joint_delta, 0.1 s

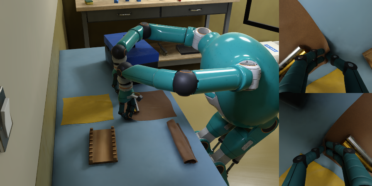R joints 118 53 -80 86 97 -87 -75, 572 -109 18, -1 1 -100, -70 72 1, 3, tips 0 -12 146, 12 9 147, -12 8 147. L joints 126 50 -91 84 -77 80 103, 577 90 17, -1 -1 -100, 71 70 -1, 3, tips 0 10 146, 12 -10 147, -12 -10 147. Torso joints 335. Base. Camera 745 1182 788, -18 -84 -51, -98 21 0

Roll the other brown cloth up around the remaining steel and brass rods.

R499498500501499501502497t500504499i500493500m500494500 L499498500503500498503497t500495500i500506500m500505500 B500500500
